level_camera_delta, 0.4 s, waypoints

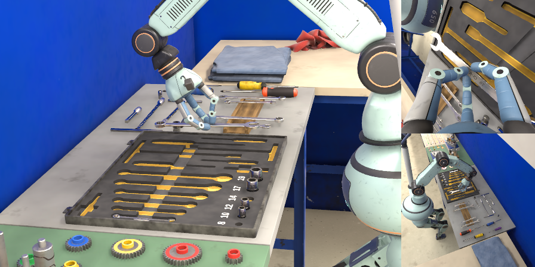R -4 547 1579, 54 84 -12, -82 55 18, 11, tips 0 -8 142, 16 5 145, -15 5 145. Base. Camera 1423, -2 34 94, 100 5 0

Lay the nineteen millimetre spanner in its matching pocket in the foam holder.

R434509350500502500489t500501500i489498495m510497495 B500500500
